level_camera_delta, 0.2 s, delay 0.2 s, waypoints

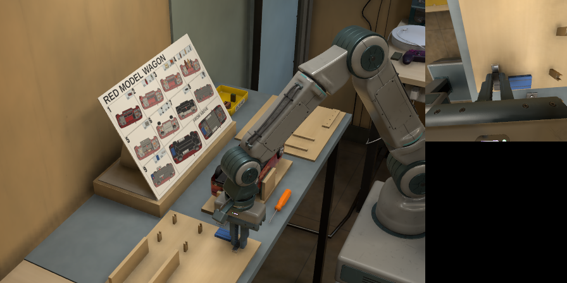R 48 959 974, -1 100 0, -88 -1 47, 12. Camera 983, -1 57 82, 100 2 0

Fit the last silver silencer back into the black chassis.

R502458504500501500488
